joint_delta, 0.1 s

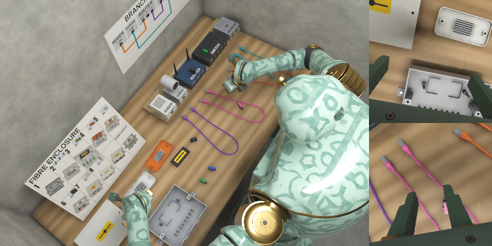R joints 35 44 -47 125 79 -127 119, 417 -241 132, 33 -12 -93, -34 -94 0, 36. L joints 106 77 -123 117 -128 69 -153, 417 385 157, 27 0 -96, 0 -100 0, 110. Torso joints 423. Base. Camera 40 399 1303, 34 -30 -89, -81 -58 -11

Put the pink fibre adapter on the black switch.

R450519478544464501568500 L500499500500500500500500 B500500500
